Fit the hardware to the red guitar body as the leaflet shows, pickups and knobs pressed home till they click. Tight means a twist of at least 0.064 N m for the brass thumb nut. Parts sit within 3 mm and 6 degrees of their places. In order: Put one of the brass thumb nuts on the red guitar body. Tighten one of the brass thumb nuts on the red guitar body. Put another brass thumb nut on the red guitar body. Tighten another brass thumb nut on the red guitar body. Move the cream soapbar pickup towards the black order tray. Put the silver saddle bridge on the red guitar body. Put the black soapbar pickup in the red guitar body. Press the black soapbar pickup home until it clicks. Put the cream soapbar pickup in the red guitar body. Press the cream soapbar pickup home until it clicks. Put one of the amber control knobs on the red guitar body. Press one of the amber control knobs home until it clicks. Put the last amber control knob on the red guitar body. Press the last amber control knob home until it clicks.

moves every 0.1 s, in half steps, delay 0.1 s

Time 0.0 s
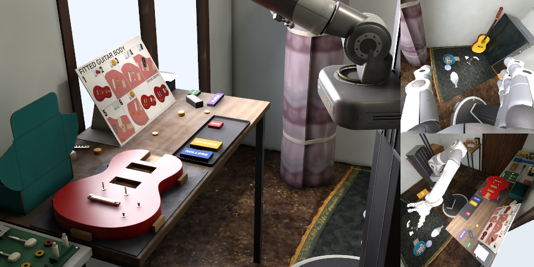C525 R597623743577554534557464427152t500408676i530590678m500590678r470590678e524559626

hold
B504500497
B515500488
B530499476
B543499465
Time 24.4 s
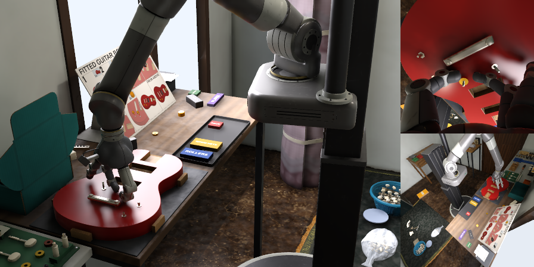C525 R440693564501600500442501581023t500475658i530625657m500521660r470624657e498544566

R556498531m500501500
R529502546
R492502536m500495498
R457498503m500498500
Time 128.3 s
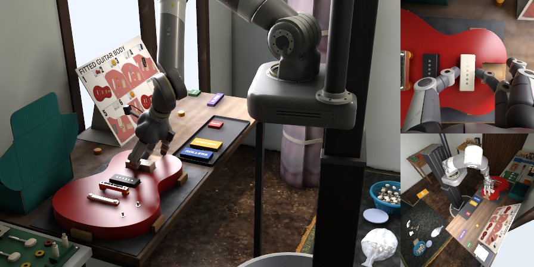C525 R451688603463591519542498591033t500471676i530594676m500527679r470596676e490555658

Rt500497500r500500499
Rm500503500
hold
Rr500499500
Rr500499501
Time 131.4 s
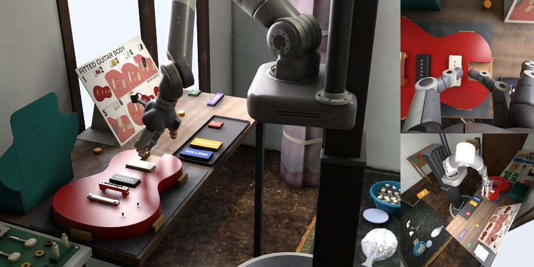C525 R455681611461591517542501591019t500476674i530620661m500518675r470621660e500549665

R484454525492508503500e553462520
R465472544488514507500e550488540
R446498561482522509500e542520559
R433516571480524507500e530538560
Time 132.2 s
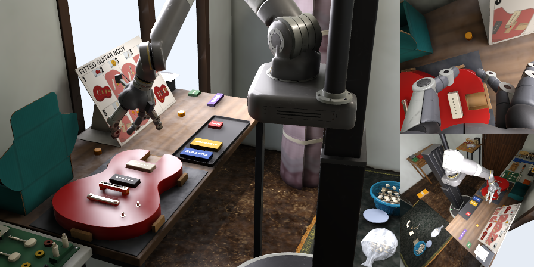C525 R434678634460591513566519572037t500469676i530625657m500529678r470625657e513550679

R431520552512530493500e442524466
R435516537517528492500e431522452
R440512520520524490500e425524441
R450514507520518493500
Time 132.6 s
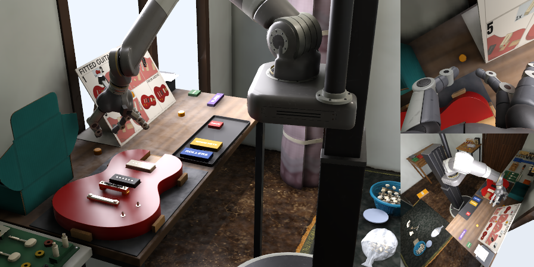C525 R419682644470591529581509557038t500469676i530625657m500530678r470625657e502556673

R463524501516512495500
R477530502512508496500
R488530504
R495522504
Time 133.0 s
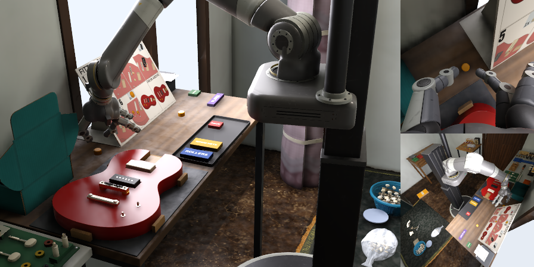C525 R412688646477589540586499551038t500469676i530625657m500530678r470625657e489562663

R501514504
R500508500
hold
hold
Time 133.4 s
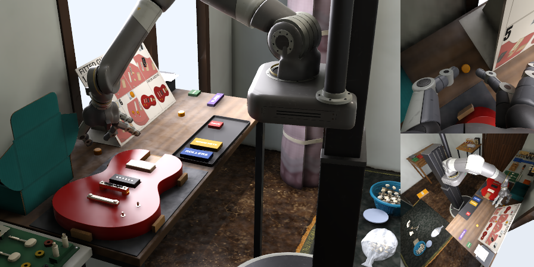C525 R412691646477588541586499551038t500469676i530625657m500530678r470625657e488565662

hold
R498506501
R494514502500500503500
R494518502
R497518502e495522506
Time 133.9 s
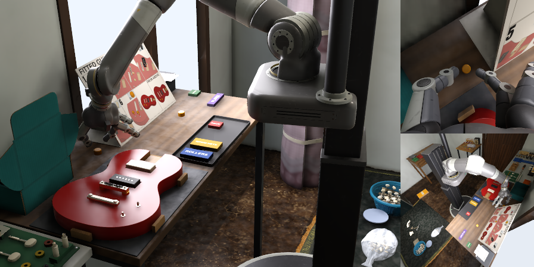C525 R411692646476588541586500551038t500469676i530625657m500530678r470625657e487566662

R498522504e495522506
R498526507
R496524505
R498518504
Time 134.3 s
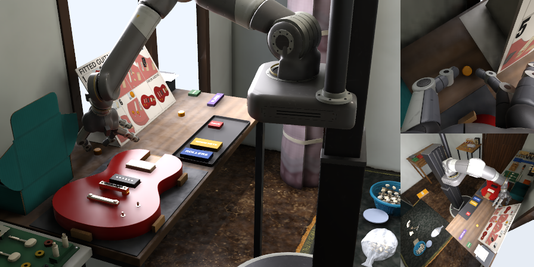C525 R410697647476588540586500551038t500469676i530625657m500530678r470625657e486570663

R498512501
R500508500
R500504500
hold
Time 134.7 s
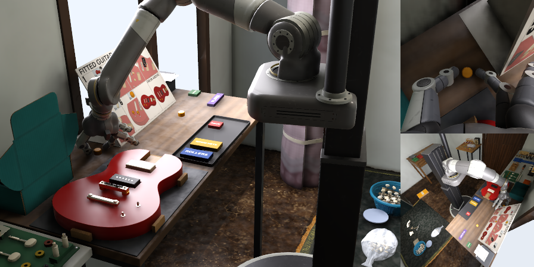C525 R410700648476588541586501551038t500469676i530625657m500530678r470625657e485572663

hold
Rt500505500m500495500
hold
Rt500505500m500495500
Rt500505500m500495500
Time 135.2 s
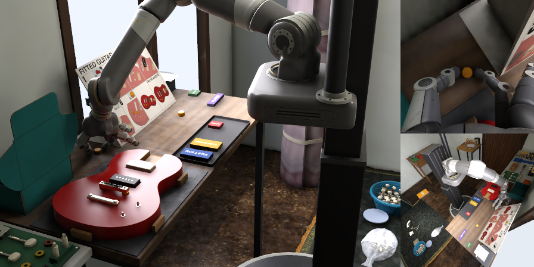C525 R410700648476588540586501551030t500472676i530625657m500526678r470625657e485572663

Rt500505500m500495500
Rt500505500m500495500
Rt500501500m500499500
Rt500503499i500499501m500494498r500498502
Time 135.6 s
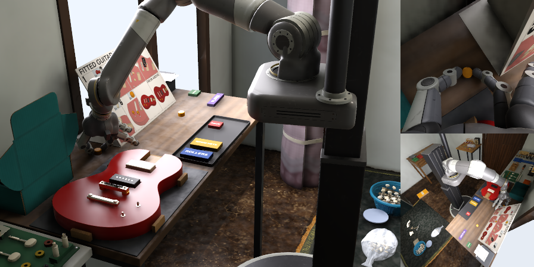C525 R410700648476588540586501551023t500476676i530625657m500522678r470625657e485572663

Rt500507497i500495504m500488495r500493506
Rt500509496i500491508m500485494r500493506
Rm500486495r500492506
Rt500510497i500492506r500492506
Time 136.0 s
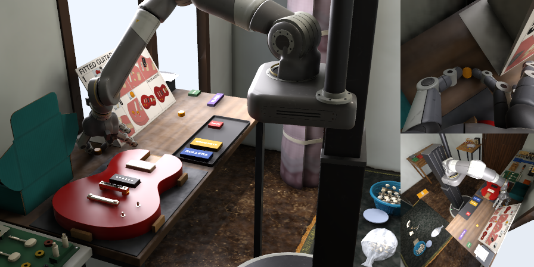C525 R410700648476588540586501551020t500477675i530619662m500520677r470619662e485572663

Rt500509497i500492506r500492506
Ri500492506r500492505
R500496500i500492505r500492505
R500488497i500496502r500492505
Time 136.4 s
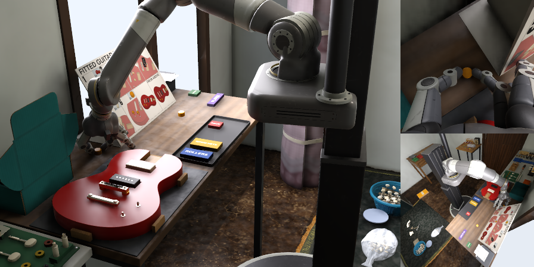C525 R410700648476588541586500551020t500477675i530610669m500520677r470610668e485572663

R502480496i500498501r500492505
R505472494i500495502r500492505
R504464492i500494503r500494503e511476502
R504460492e511476502
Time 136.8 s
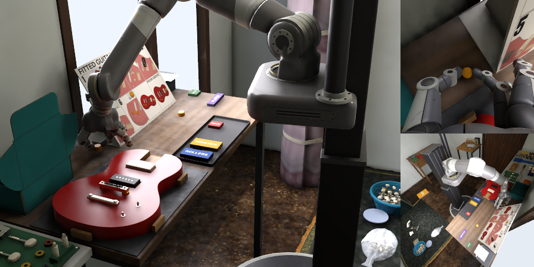C525 R411695647475588540586501551020t500477675i530604672m500520677r470600674e486569663

R504470495i500494503
Ri500494503r500498501
R502498499
hold
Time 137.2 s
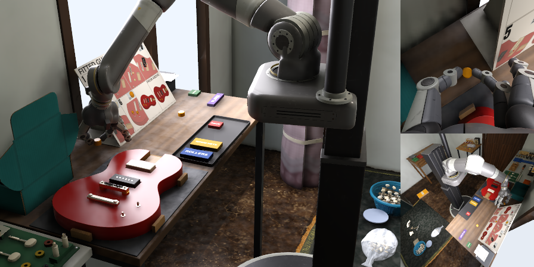C525 R411690646476588540586501551020t500477675i530597675m500520677r470597676e488565663

hold
R515482494496494501500
R531466484491488504500
R546470478485482506500
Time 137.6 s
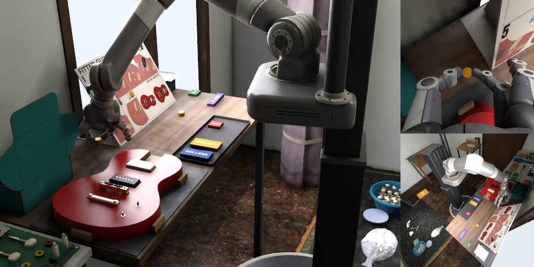C525 R413688644474589538585502553020t500477675i530596676m500520677r470596676e489563664

R554484469482476509500e560476553
R556490455482472509500e560484553
R557488442483470508500e553488543
R555486426485468506500e540488530
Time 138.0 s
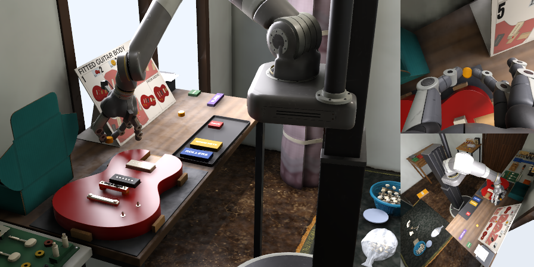C525 R425684636462590520573515567020t500477675i530596676m500520677r470596676e501556673

R551486414488468504500e526494521
R547486409491468502500
R546486405494470502500
R545486403497470502500e486494485
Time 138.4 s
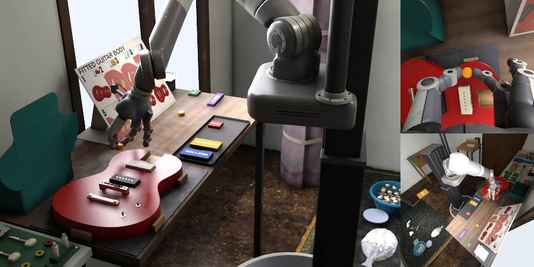C525 R436680616457590503554523581020t500477675i530596676m500520677r470596676e507554677

R542488403500472500500e476498478
R541490404502474499500e467496462
R539490403504474499500e460494450
R540490400508474501500e451492439
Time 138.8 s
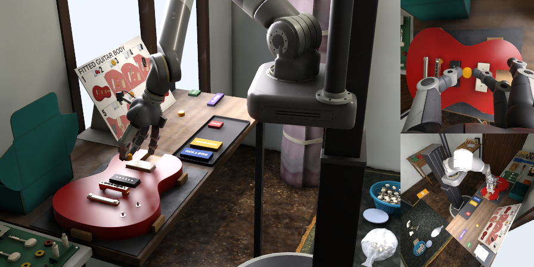C525 R445678595456590495535522591020t500477675i530596676m500520677r470596676e502553671

R541492399510474503500e448492424
R540494400512476503500e445490411
R541494401515478504500e446490395
R539496403518478504500e450494385
